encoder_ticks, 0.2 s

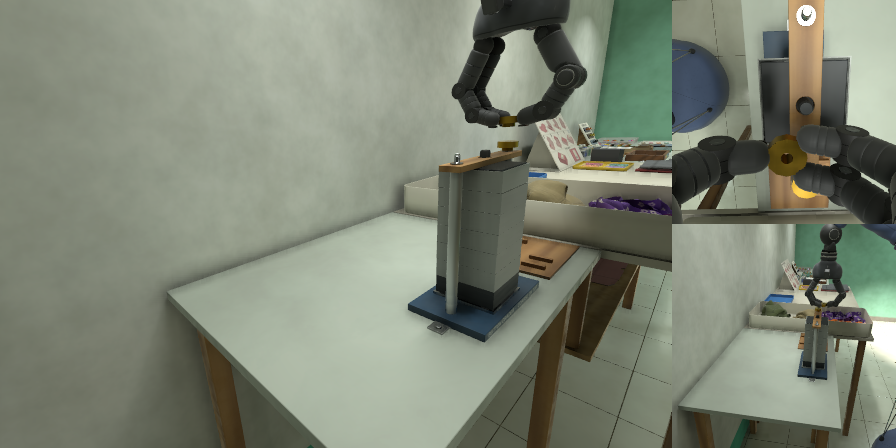R joints 130 45 -120 128 -74 22 -158, 595 -236 266, -1 0 -100, 84 -54 0, 17, tips 0 -21 158, 15 18 160, -15 18 160. Torso joints 658. Camera 657 305 286, 34 -90 -29, -94 -33 -6
3529,2558,687,3508,1211,2296,251,17,0,-21,158,15,18,160,-15,18,160,658

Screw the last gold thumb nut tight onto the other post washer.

3518,2499,680,3460,1243,2298,217,2,0,-14,155,15,13,158,-15,13,157,658
